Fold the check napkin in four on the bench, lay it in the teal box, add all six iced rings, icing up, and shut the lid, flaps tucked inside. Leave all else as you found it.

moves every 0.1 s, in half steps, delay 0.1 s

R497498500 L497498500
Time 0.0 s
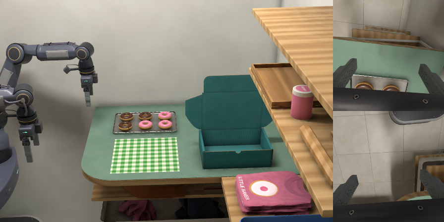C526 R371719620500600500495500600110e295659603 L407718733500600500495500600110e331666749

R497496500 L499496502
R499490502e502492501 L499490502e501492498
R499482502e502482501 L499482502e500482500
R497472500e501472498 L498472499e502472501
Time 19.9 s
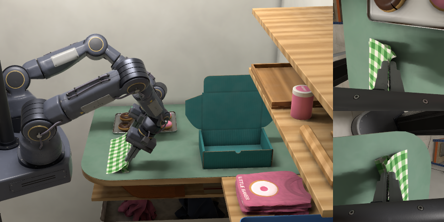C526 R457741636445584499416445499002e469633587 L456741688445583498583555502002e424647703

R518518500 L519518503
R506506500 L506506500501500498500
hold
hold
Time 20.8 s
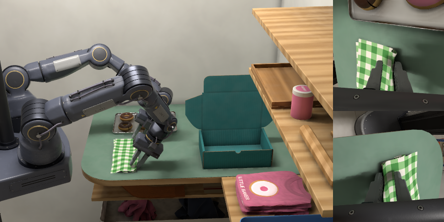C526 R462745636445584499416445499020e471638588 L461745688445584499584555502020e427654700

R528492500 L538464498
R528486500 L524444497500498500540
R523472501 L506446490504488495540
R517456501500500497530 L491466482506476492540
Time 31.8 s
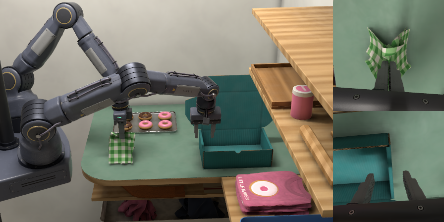C526 R531718642499597526400500498050e469635585 L448725656500600497497503600002e405605677

L408476451482502500500
L415490464476502501500
L429500485472500500500
L459514518466500500500
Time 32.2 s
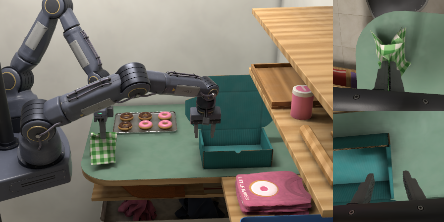C526 R530718642499597526400500498050e469635585 L431720647501598482498518598002e395598682

L482526543463500500500
L496532557466500500500
L498534558470500498500
L496536557474500499500
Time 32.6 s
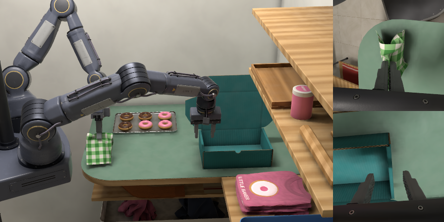C526 R531718642499597526400500498050e469635585 L427726656500591459498541591002e395605707

L496542557482500500500
L496546557486500498500
L496546557488500498500
L496548557
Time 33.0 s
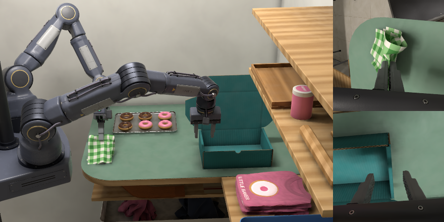C526 R530718642499597526400500498050e469635585 L427735667501585447499553585002e393619727

L497548553499500502500
L498542546
L497532534500500500518
L497518519
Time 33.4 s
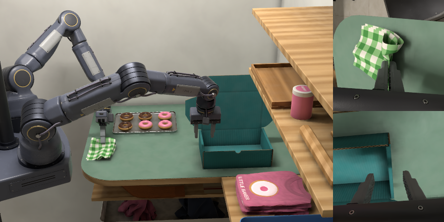C526 R530718642499597526400500498050e469635585 L427744678500584445499555584002e391629736

hold
hold
hold
hold
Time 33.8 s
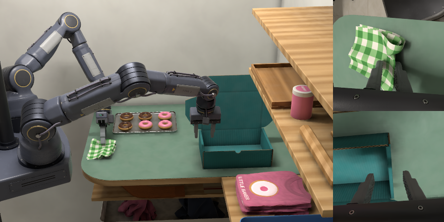C526 R530718642499597526400500498050e469635585 L427745679501584445499555584020e390632738

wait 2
L499494520
L499484538500500500492
L501458533
L507434514503500500500
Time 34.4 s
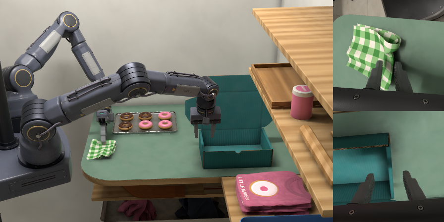C526 R530718642499597526400500498050e469635585 L427744683501584445499555584020e388631739

L519444493518500500500
L531472479531500500500
L536498473536500501500
L529514478533500502500
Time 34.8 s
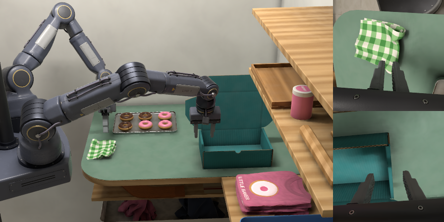C526 R530718642499597526400500498050e469635585 L431734683501590456499544590012e389618730

L519532490524500499500
L509548502514500499500
L501552508507500501500
L498542509504500501500
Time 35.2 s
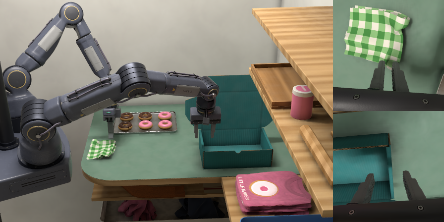C526 R530718642499597526400500498050e469635585 L436740681500596472498528596012e400616716

L498524506503500500500
hold
hold
hold
